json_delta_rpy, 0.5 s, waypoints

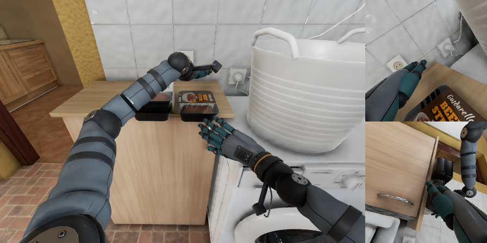R 509 243 -24, 81 53 -23, -50 84 21, 29, tips 55 104 74, 27 143 97, 5 153 102, -18 145 97, -40 123 85. L 593 461 49, 38 10 -92, -79 -48 -38, 30, tips 56 -104 74, 27 -144 97, 4 -153 102, -18 -144 98, -40 -123 85. Camera 118 67 298, 58 60 -55, 72 -70 0

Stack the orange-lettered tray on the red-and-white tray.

{"right": {"position": {"x": 1.9, "y": 1.6, "z": -0.3}, "index": {"index_x": 0.1, "index_y": 0.0, "index_z": 0.0}, "ring": {"ring_x": 0.0, "ring_y": -0.2, "ring_z": 0.5}, "little": {"little_x": -0.1, "little_y": 0.0, "little_z": 0.0}}, "left": {"position": {"x": 1.3, "y": 2.1, "z": 1.0}, "rotation": {"roll": 0.2, "pitch": -0.5, "yaw": 0.0}, "thumb": {"thumb_x": 0.1, "thumb_y": 0.1, "thumb_z": 0.0}, "index": {"index_x": 0.0, "index_y": 0.8, "index_z": 0.7}, "middle": {"middle_x": 0.0, "middle_y": -0.1, "middle_z": -0.2}, "ring": {"ring_x": 0.1, "ring_y": 0.7, "ring_z": 0.3}, "little": {"little_x": -0.1, "little_y": -0.6, "little_z": 0.5}}}
